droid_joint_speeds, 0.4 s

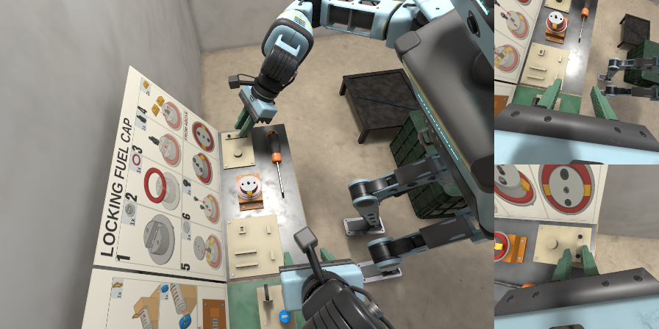R joints 113 50 -78 120 -121 76 53, 563 -182 40, 52 16 -84, 30 -95 0, 20. L joints 108 59 -56 112 -68 84 -37, 474 202 126, -1 -58 -82, -100 1 1, 56. Torso joints 290. Base. Camera 558 311 649, 0 -53 -85, -99 11 -7

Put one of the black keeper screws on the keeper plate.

[-0.05, 0.00, -0.02, 0.00, -0.05, -0.03, 0.01, 0.81, 0.00, 0.00, 0.00, 0.00, 0.00, 0.00, 0.00, 0.49, 0.000, 0.000, 0.000, 0.000]
